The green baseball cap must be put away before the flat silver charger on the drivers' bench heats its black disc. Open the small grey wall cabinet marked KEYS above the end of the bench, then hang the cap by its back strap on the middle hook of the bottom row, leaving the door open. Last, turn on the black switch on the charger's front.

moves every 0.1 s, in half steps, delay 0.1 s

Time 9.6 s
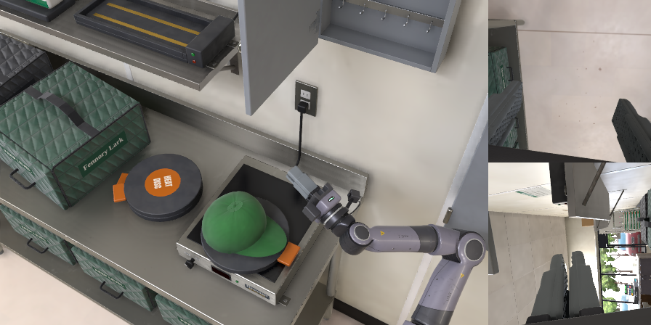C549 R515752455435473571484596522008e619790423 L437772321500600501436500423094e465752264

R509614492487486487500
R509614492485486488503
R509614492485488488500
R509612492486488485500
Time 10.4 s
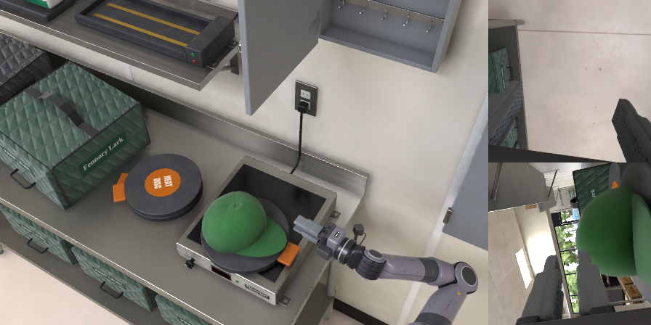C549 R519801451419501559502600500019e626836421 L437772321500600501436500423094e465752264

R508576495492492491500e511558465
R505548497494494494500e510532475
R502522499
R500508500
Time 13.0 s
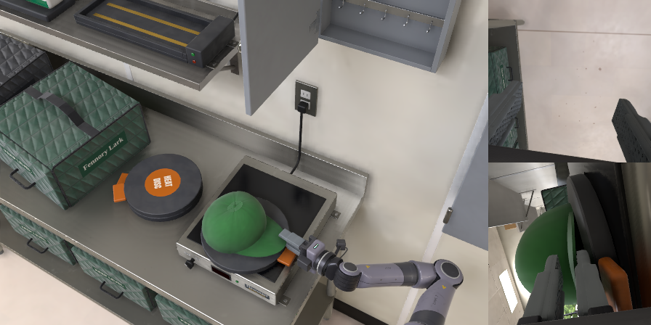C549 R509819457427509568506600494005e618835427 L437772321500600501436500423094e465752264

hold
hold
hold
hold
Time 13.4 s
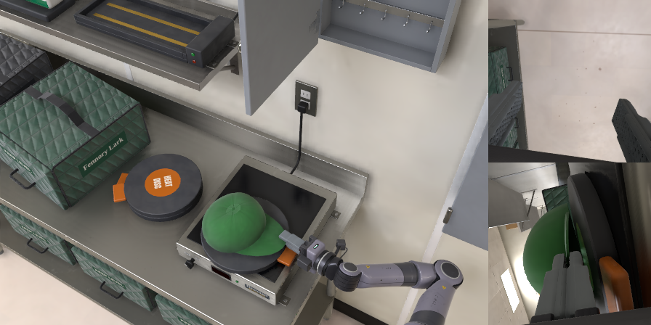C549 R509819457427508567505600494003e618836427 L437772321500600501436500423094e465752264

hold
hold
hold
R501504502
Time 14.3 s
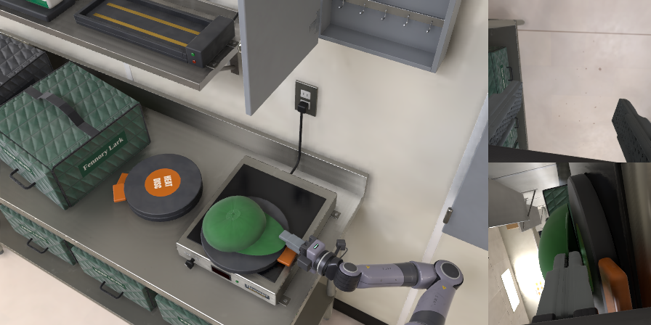C549 R509819457427508568505600494002e618836427 L437772321500600501436500423094e465752264

R500494500
R498484501
R498464504502500499500
R498444504504502500500
R502436503507508503500
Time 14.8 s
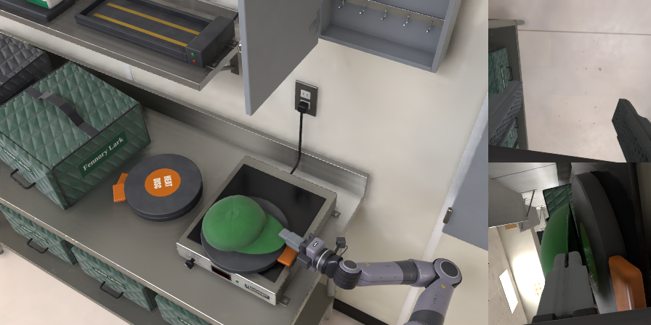C549 R509814457427509568507600494002e616834429 L437772321500600501436500423094e465752264

R506438501511516507500
R509442499515520509500
R511444498517522508500
R513446499517524508500
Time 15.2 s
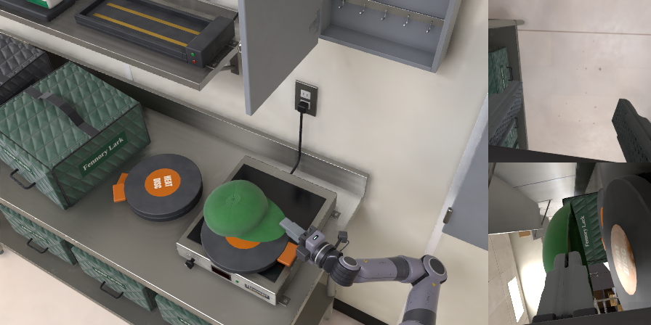C549 R511802458436500577503600502002e604838433 L437772321500600501436500423094e465752264

R515446498520526509500
R517446497520526509500
R517446497520526509500
R517446497520528509500
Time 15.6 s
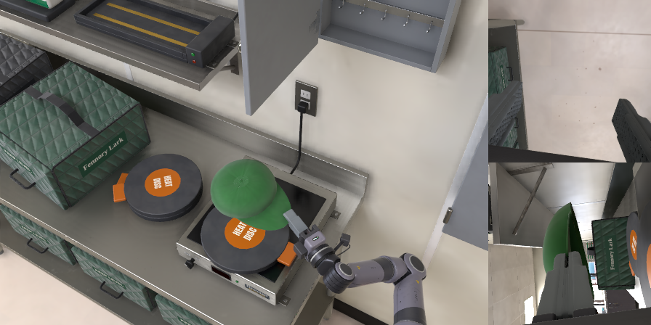C549 R514790457452486587499599515002e591839436 L437772321500600501436500423094e465752264

R518446495520528509500
R520444494520530509500
R522444493521530508500
R519450493521528508500
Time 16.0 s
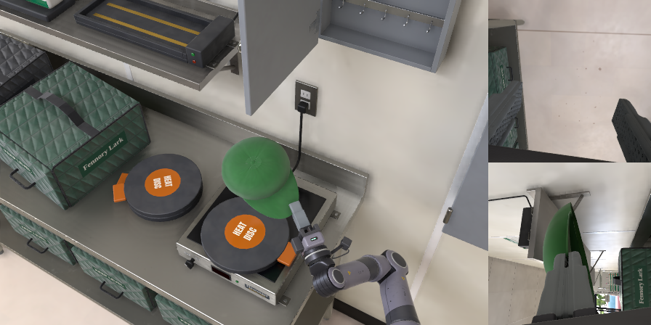C549 R518778456474471592498596530002e580836437 L437772321500600501436500423094e465752264

R519454493520526509500
R519458493517524508500
R518462491516524506500
R518462491518524505500
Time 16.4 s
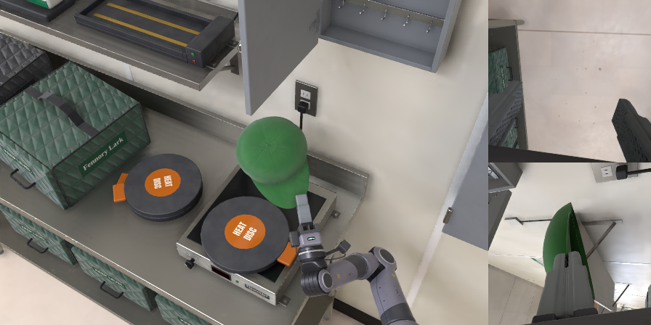C549 R522769454494458590501591542002e573833438 L437772321500600501436500423094e465752264

R516462492518522505500
R519462493517524508500
R520462490517524508500
R519462488519524507500
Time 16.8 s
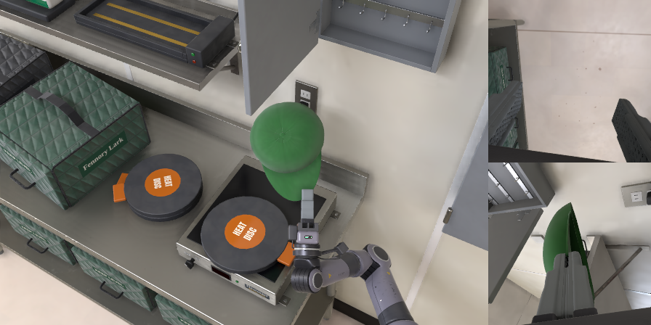C549 R526761452512447584505585553002e569830438 L437772321500600501436500423094e465752264

R520462490519526507500
R520462490519526507500e479494497
R519462488518526505500e482496497
R519464488518526505500
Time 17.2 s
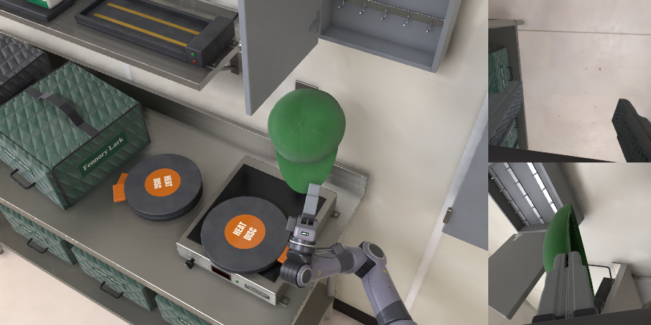C549 R530752449530437572512577562002e565828438 L437772321500600501436500423094e465752264

R520464490516524506500
R517466494515522505500
R516466495515520505500
R513466499513518506500
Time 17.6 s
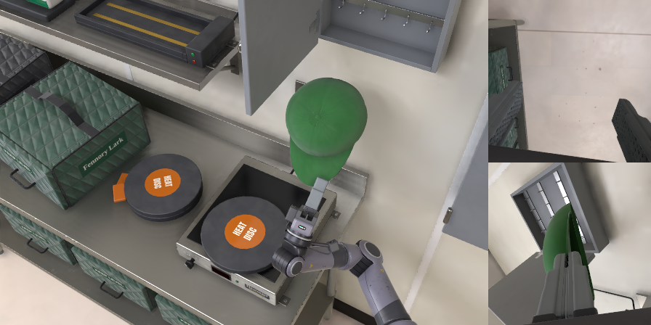C549 R534745447545431557521570568002e564824438 L437772321500600501436500423094e465752264

R514466500511518507500
R515462505513518506500
R516458511512518504500
R516454518510516505500
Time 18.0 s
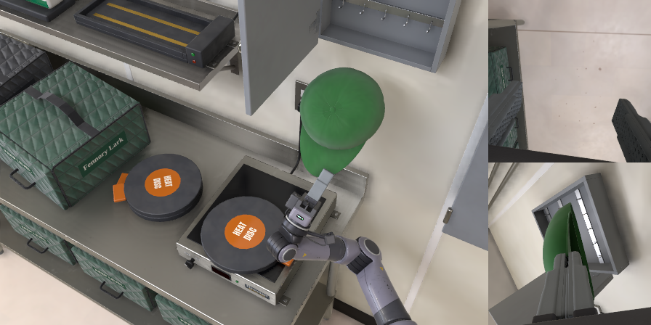C549 R537737448555429543527564571002e563819438 L437772321500600501436500423094e465752264

R515452524509514506500
R513454532508510505500
R511454540505508504500
R511454543503506505500e494462494
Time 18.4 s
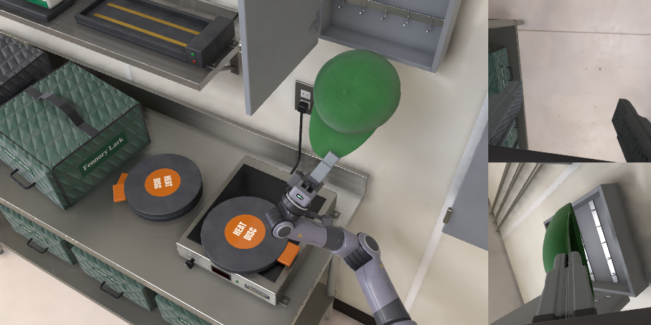C549 R540727454562429533532561572002e560812437 L437772321500600501436500423094e465752264

R511456543502504503500
R510458541502502503500
R507464538502502503500
R504472526501502502500
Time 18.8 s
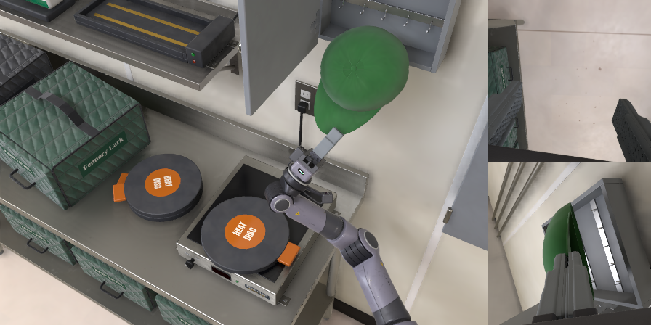C549 R543718463566431529532561572002e558804435 L437772321500600501436500423094e465752264

R503482517
hold
hold
R500500500
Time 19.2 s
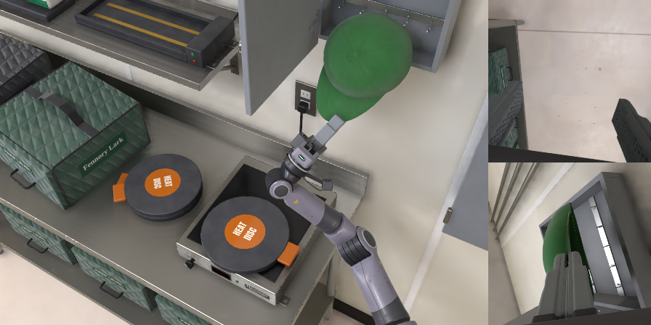C549 R544715466566431529532561572002e557802434 L437772321500600501436500423094e465752264

hold
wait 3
R499498498
hold
hold
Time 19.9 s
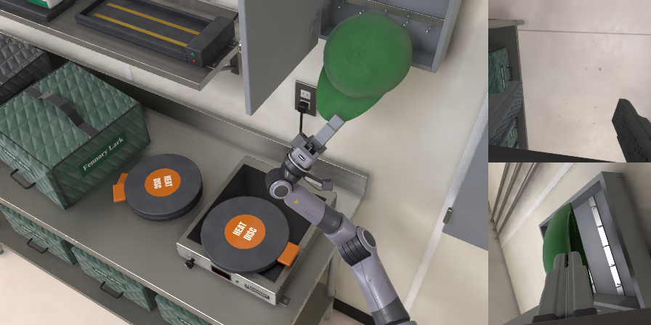C549 R543715466566431529532561572002e557802434 L437772321500600501436500423094e465752264

hold
R500502504502502499500
R504508510
R506516517499504498500
R511522524498504497500
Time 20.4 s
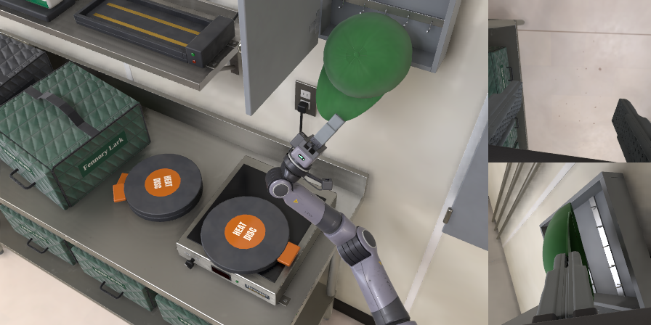C549 R544716468566430528534561572002e558803435 L437772321500600501436500423094e465752264

R513526527500506496500
R513526527500506496500
R508520521
R506510513
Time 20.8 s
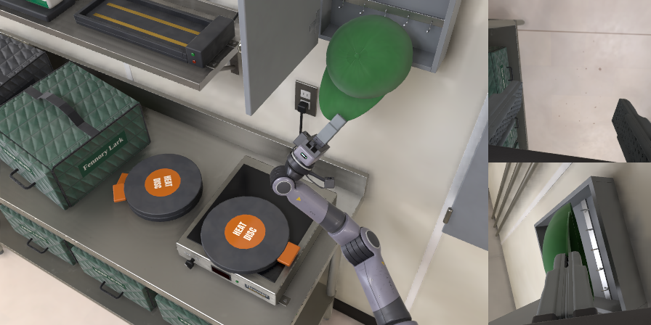C549 R546721473565429526538560570002e561807436 L437772321500600501436500423094e465752264

R505506508
R505504508
R506500510
R506500510
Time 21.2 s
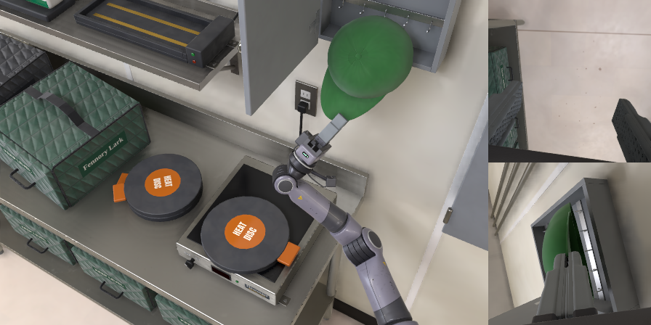C549 R547723475565428526538560570002e562807437 L437772321500600501436500423094e465752264

R505500508
hold
hold
hold
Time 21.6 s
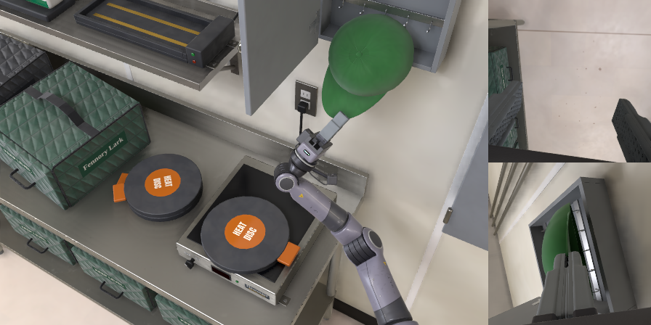C549 R548723477565429526538560570002e562807437 L437772321500600501436500423094e465752264

hold
R503498501
R504498500
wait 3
R504498502
R505498504
R507498503
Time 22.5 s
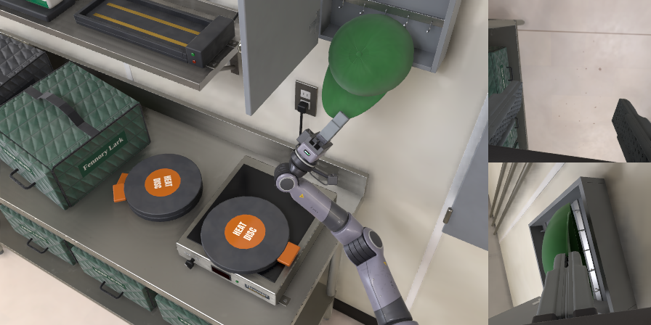C549 R548723477565428526538560570002e562807437 L437772321500600501436500423094e465752264

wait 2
R506498501
hold
R504498502
R501500502
R500500500
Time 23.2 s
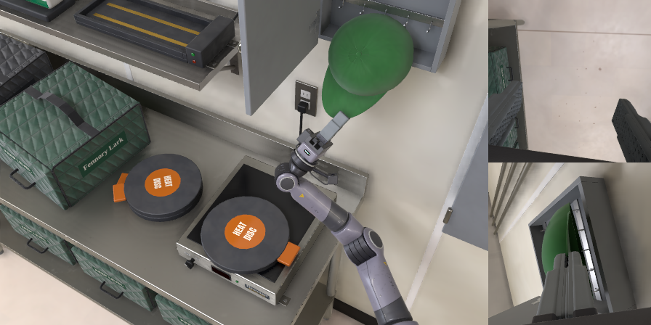C549 R548723477565428526539560570002e562808437 L437772321500600501436500423094e465752264

R497500499
hold
hold
hold
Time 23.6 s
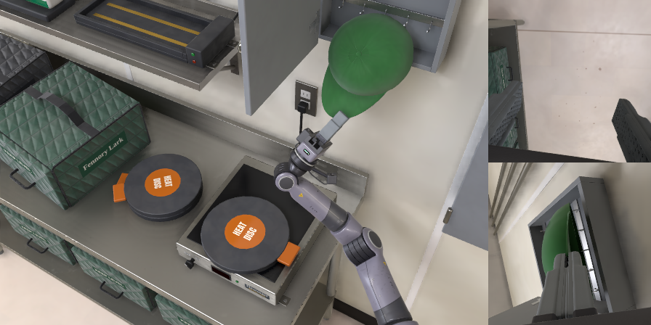C549 R548723477565429526538560570002e562807437 L437772321500600501436500423094e465752264

R500502500500500500511
R501502502
hold
hold
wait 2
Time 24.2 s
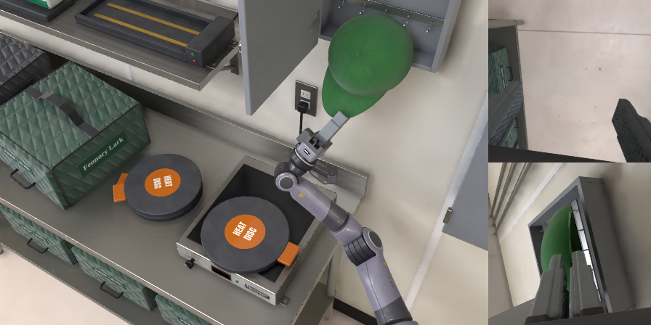C549 R548723478565428526538560570013e562807437 L437772321500600501436500423094e465752264

hold
hold
R500502500502500499500
R501502502503500498504
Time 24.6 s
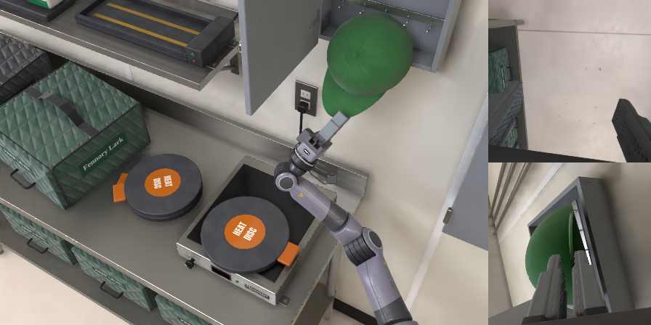C549 R548723477565428526538560570013e562808437 L437772321500600501436500423094e465752264

R503504505505500497500
R504508507508500495510
R505510508510500494500
R506510510512500493507
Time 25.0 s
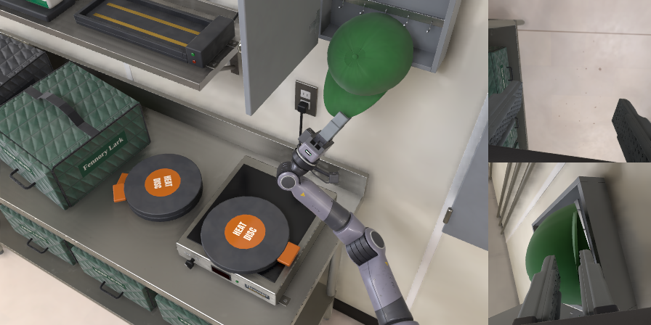C549 R549725479562425522540554574023e565809438 L437772321500600501436500423094e465752264

R506510510512500493500
R506510510510500494500
R505508508507500496500
R503504505505500497500
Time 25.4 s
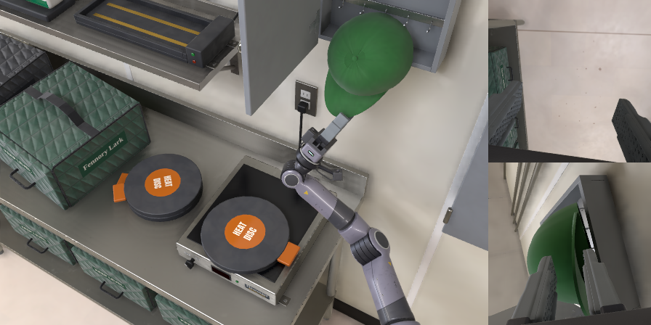C549 R550727481558420516543547577030e568811438 L437772321500600501436500423094e465752264

R501502502
R501500502502500499503
hold
hold
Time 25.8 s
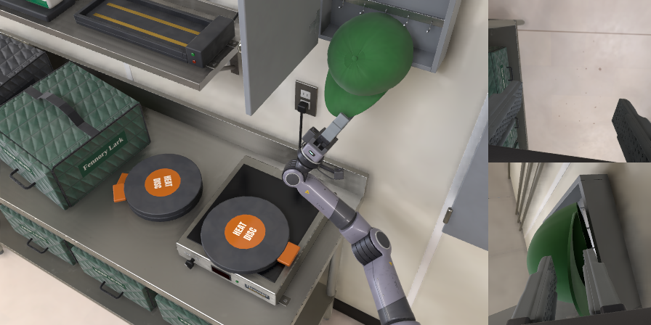C549 R550727481557419515543545578030e568811438 L437772321500600501436500423094e465752264

hold
hold
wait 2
R498506497
R496514493500500500503
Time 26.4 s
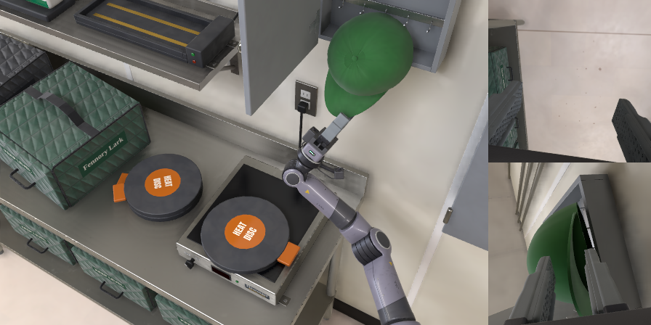C549 R550727481558420515543545578033e568811439 L437772321500600501436500423094e465752264

R493526488
R491534482498500501505
R487540480
R485544476498500501500
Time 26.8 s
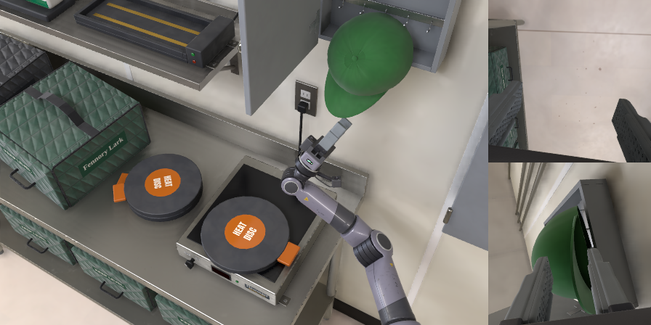C549 R548734478558420516543546578038e570816439 L437772321500600501436500423094e465752264

R481546474492496498500
R479546471484490494500e530530502
R479544471480488491500e534524502
R478540473477488491500e526524500
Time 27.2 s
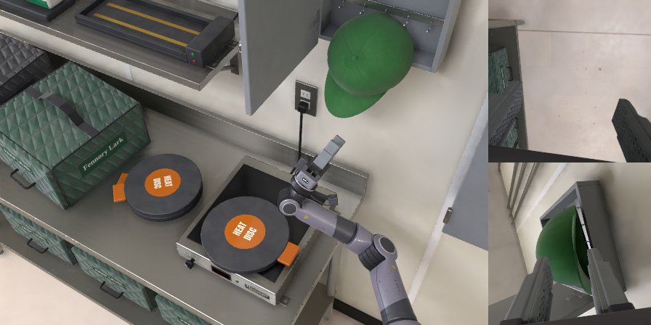C549 R544744472553420527540552575038e576822440 L437772321500600501436500423094e465752264

R483530480481490493500
R488518489488494496500
R495508496
R499502498500498500500
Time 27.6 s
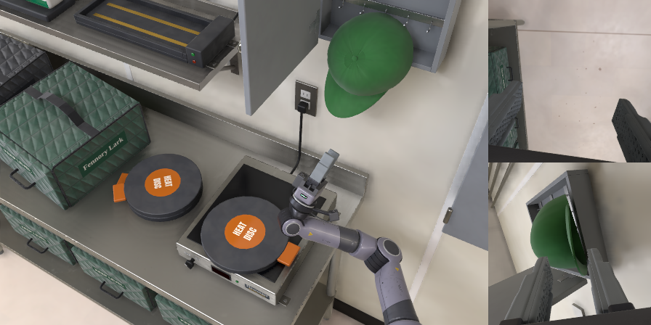C549 R541749469549421538538558572038e578825439 L437772321500600501436500423094e465752264

hold
hold
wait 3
R498500501
hold
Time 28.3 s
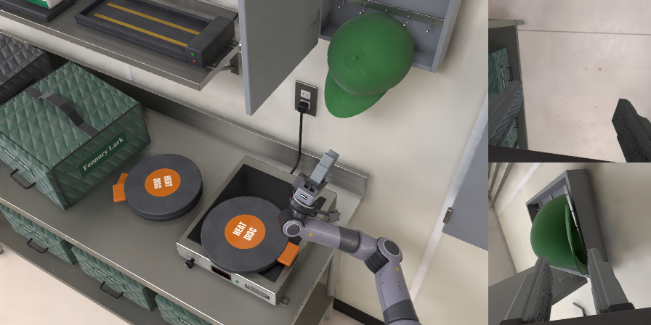C549 R541749469549421538538558572038e578825439 L437772321500600501436500423094e465752264

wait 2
R497498499
R492496498501500497500
R480494498502498492500
R465490496501494487500
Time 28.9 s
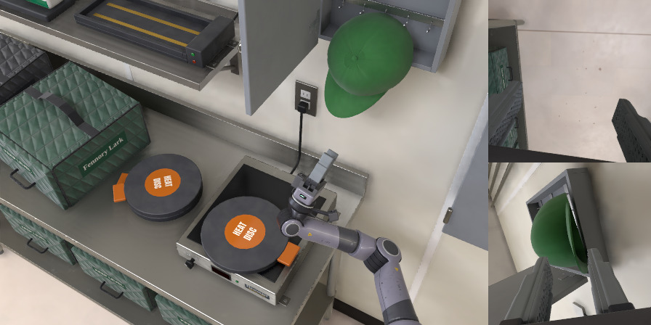C549 R540748469547420538539557572038e577825439 L437772321500600501436500423094e465752264

R451484493504492483500
R434480490507492477500
R418480486508490471500
R402480479507488467500
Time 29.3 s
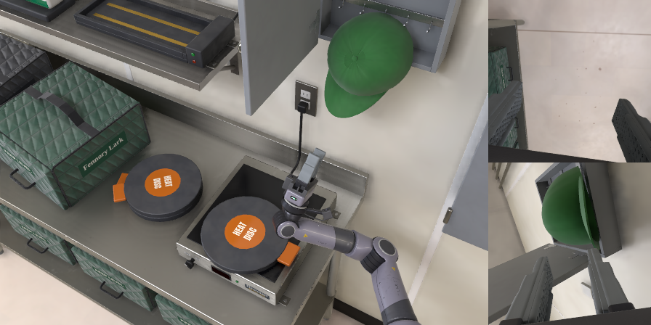C549 R528745467533413537542549576038e573824439 L437772321500600501436500423094e465752264

R387480472510486460500
R373484464512484455500
R361492456514482451500
R349500444516482447500
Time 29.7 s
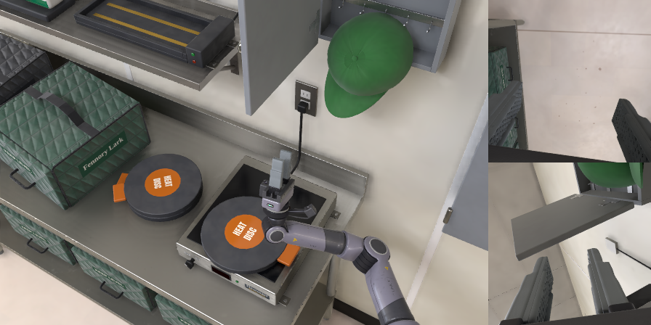C549 R502741461502405532546530584038e566821438 L437772321500600501436500423094e465752264

R341510432519482443500
R337524421523482438500
R336540412525482435500
R337560407525484432500e464468487
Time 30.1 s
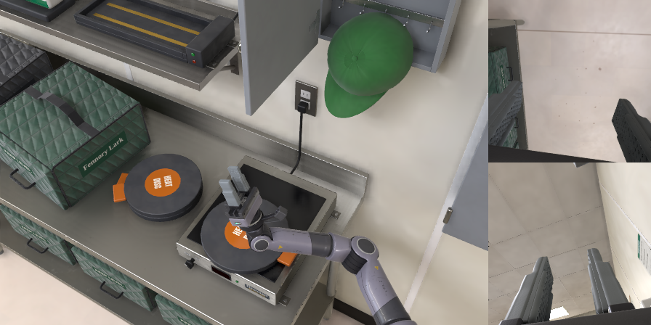C549 R468744446459410516540498591038e558817436 L437772321500600501436500423094e465752264

R344578402529486430500
R355594402532488428500
R367610406534490426500
R386626413536492425500
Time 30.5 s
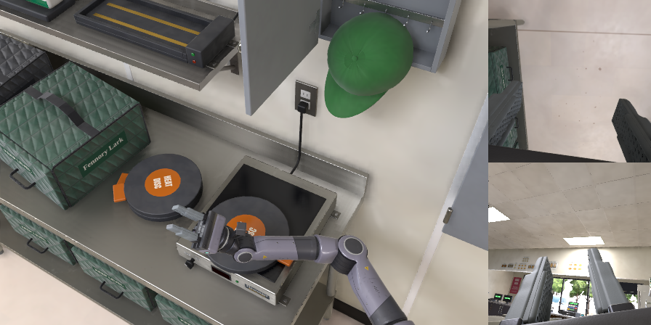C549 R436761426419442495521462590038e549810432 L437772321500600501436500423094e465752264

R405636425537494424500
R427640440538498426500
R449642457539502428500
R471638476541506429500
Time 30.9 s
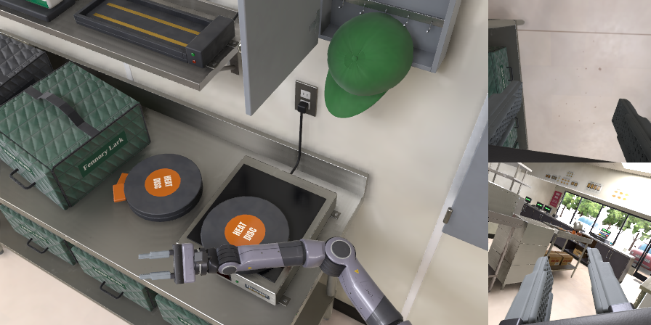C549 R417790412401495484491436576038e541802427 L437772321500600501436500423094e465752264

R489628493542508431500
R506616510542512436500
R520600525541514438500
R532582536541518441500
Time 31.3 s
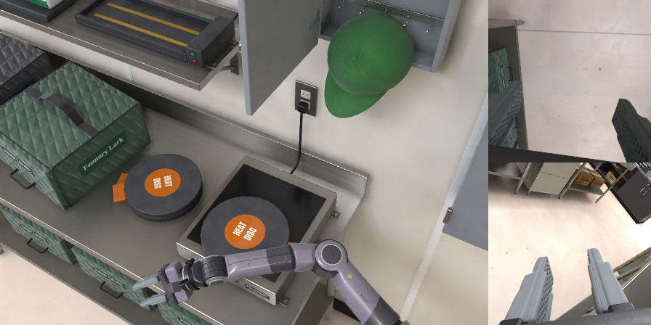C549 R415816412411546498461428557038e535794420 L437772321500600501436500423094e465752264

R542564544538520445500
R550544549537522450500
R554528551535522454500
R554514548533522458500e485484472
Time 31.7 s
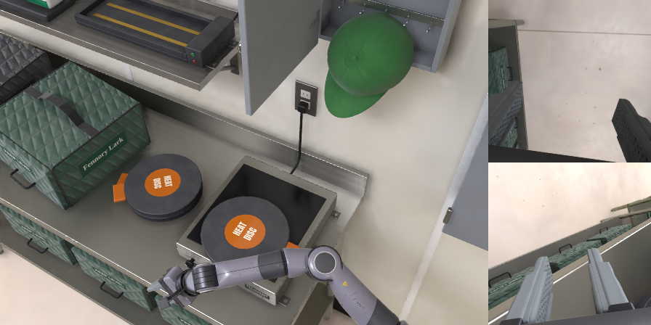C549 R425828421437573527441433545038e531788412 L437772321500600501436500423094e465752264

R554502544530522465500
R551494539526522470500
R547486534523520473500
R543484527521518477500
